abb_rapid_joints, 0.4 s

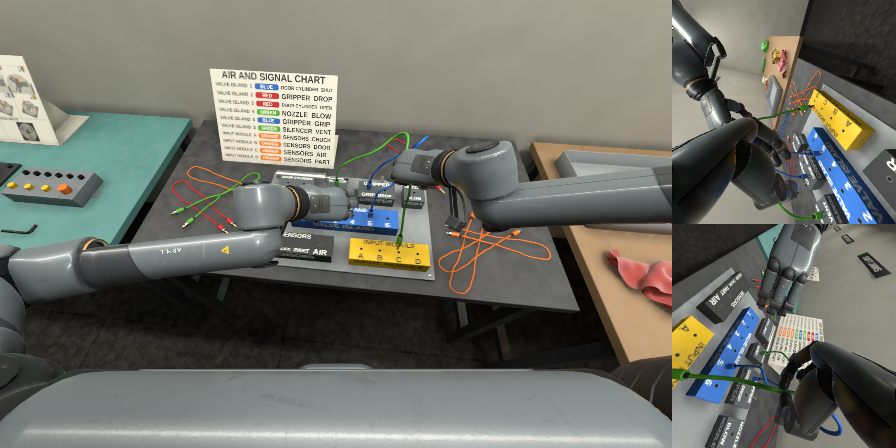R joints 91 86 -121 132 6 -27 46, 528 -168 261, 50 -24 -83, 43 90 0, 0, tips 16 36 107, 25 53 108, 6 45 64, -14 43 56. L joints 37 60 -69 131 18 -36 -7, 481 6 224, 64 -7 -76, 4 100 -6, 29, tips 16 -24 123, 26 -69 125, 6 -70 124, -15 -70 121. Torso joints 775. Base. Head 0 57. Camera 120 0 716, 54 0 -84, 0 -100 0
T_ROB_R: MoveAbsJ [90.9,85.6,-121.3,131.8,6.0,-27.1,46.3], vmax, fine, tool0;
T_ROB_R: g_MoveTo 0.0;
T_ROB_R: Set_thumb [16.5,36.3,107.2];
T_ROB_R: Set_index [24.5,53.2,108.5];
T_ROB_R: Set_middle [5.6,45.1,63.5];
T_ROB_R: Set_ring [-13.6,43.1,56.2];
T_ROB_L: MoveAbsJ [36.9,59.6,-69.4,131.0,17.7,-35.7,-6.9], vmax, fine, tool0;
T_ROB_L: g_MoveTo 28.8;
T_ROB_L: Set_thumb [16.5,-24.1,123.4];
T_ROB_L: Set_index [25.5,-69.2,124.7];
T_ROB_L: Set_middle [5.6,-69.6,124.2];
T_ROB_L: Set_ring [-14.6,-69.9,120.7];
Set_torso [774.7];
Set_base [0.0,0.0,0.0];
Set_head [0.0,57.3];

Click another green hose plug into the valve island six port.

T_ROB_R: Set_thumb [18.3,42.2,104.4];
T_ROB_R: Set_index [24.5,47.4,105.0];
T_ROB_R: Set_middle [5.6,45.1,63.4];
T_ROB_R: Set_ring [-13.4,42.6,56.4];
T_ROB_L: g_MoveTo 28.9;
T_ROB_L: Set_thumb [16.6,-24.1,123.4];
T_ROB_L: Set_index [25.6,-68.8,124.7];
T_ROB_L: Set_ring [-15.1,-70.1,120.8];
